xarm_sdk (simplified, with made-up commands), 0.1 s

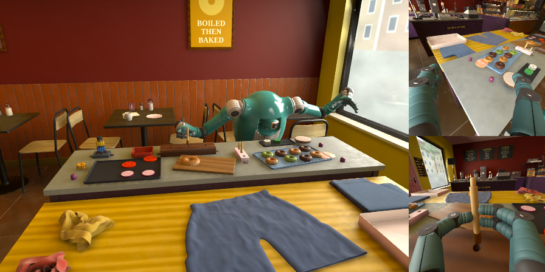R 361 -618 976, 100 10 1, 10 -100 1, 7, tips 0 -14 129, 12 10 131, -12 10 130. L 341 435 1089, 72 -61 -32, -64 -77 1, 126, tips 0 75 145, 12 -74 147, -12 -74 147. Base. Camera 1901 -804 1514, -93 17 -33, 19 98 0
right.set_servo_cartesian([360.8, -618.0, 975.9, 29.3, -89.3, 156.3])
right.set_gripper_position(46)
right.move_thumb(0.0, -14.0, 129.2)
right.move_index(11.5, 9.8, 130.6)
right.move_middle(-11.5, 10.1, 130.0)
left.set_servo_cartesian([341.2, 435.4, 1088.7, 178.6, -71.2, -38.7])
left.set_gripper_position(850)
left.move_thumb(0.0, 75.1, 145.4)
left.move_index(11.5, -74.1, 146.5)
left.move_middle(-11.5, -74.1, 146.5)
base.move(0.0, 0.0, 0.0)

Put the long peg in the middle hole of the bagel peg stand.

right.set_servo_cartesian([357.5, -617.4, 967.9, -30.9, -88.9, 216.5])
right.set_gripper_position(0)
right.move_thumb(0.0, -9.4, 126.9)
right.move_index(11.5, 5.2, 128.5)
right.move_middle(-11.5, 5.5, 127.4)
